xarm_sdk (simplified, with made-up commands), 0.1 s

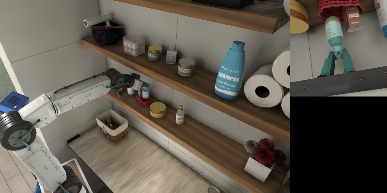R 777 45 532, 84 14 -53, -18 98 -2, 19. Camera 261 -733 1137, 44 67 -59, 83 -56 -2
arm.set_servo_cartesian([776.9, 44.7, 532.4, -177.8, 58.1, -168.0])
arm.set_gripper_position(146)

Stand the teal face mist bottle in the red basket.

arm.set_servo_cartesian([778.5, 52.9, 528.3, -178.8, 58.0, -168.1])
arm.set_gripper_position(126)
